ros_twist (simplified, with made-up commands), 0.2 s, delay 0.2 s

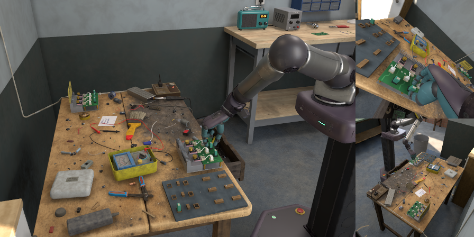R 469 -129 56, 6 0 -100, 100 -8 6, 8, tips 15 30 124, 15 63 126, 7 43 71, -10 40 62, -22 39 56. Base. Camera 860 867 714, -22 -86 -46, -97 25 -1

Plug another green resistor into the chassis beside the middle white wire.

twist: {linear: {x: 0.000, y: 0.000, z: 0.031}, angular: {x: 0.00, y: 0.00, z: 0.05}}
gripper: {position: 0.007}
thumb: {thumb_x: 0.000, thumb_y: 0.000, thumb_z: 0.000}
index: {index_x: 0.000, index_y: 0.000, index_z: 0.000}
middle: {middle_x: 0.001, middle_y: -0.002, middle_z: 0.006}
ring: {ring_x: 0.000, ring_y: 0.000, ring_z: 0.010}
little: {little_x: -0.003, little_y: 0.000, little_z: 0.006}
cmd_vel: {linear: {x: 0.000, y: 0.000}, angular: {z: 0.00}}
